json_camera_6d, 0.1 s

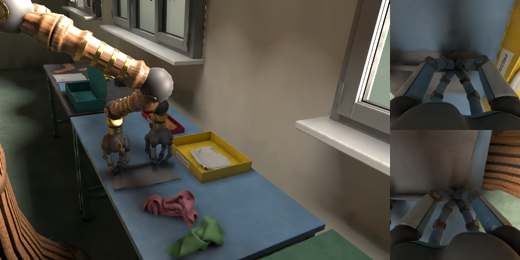R -357 174 1488, -6 91 41, -94 -18 28, 8, tips 0 -12 180, 9 -1 179, 0 15 179, -12 3 180. L -175 150 1569, -6 91 40, 33 -36 87, 11, tips 0 17 175, 14 0 175, -1 -14 175, -12 0 174. Base. Camera 808, 6 -91 -40
{"right": {"position": [-0.357, 0.174, 1.488], "rotation": [-0.330, 0.366, -0.870, -0.942, -0.185, 0.280], "gripper": 0.008, "thumb": [0.000, -0.012, 0.180], "index": [0.009, -0.001, 0.179], "middle": [0.000, 0.015, 0.179], "ring": [-0.012, 0.003, 0.180]}, "left": {"position": [-0.175, 0.150, 1.569], "rotation": [-0.943, -0.185, 0.278, 0.328, -0.362, 0.872], "gripper": 0.011, "thumb": [0.000, 0.017, 0.175], "index": [0.014, 0.000, 0.175], "middle": [-0.001, -0.014, 0.175], "ring": [-0.012, 0.000, 0.174]}, "base": [0.000, 0.000, 0.000]}

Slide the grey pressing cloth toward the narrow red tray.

{"right": {"position": [-0.355, 0.157, 1.477], "rotation": [-0.330, 0.365, -0.871, -0.942, -0.185, 0.280], "gripper": 0.000, "thumb": [0.000, -0.001, 0.174], "index": [-0.002, 0.000, 0.172], "middle": [0.000, 0.002, 0.172], "ring": [0.003, 0.000, 0.172]}, "left": {"position": [-0.172, 0.133, 1.558], "rotation": [-0.942, -0.186, 0.278, 0.329, -0.361, 0.873], "gripper": 0.007, "thumb": [0.000, 0.015, 0.175], "index": [0.011, 0.000, 0.173], "middle": [0.000, -0.011, 0.173], "ring": [-0.011, 0.000, 0.173]}, "base": [0.000, 0.000, 0.000]}
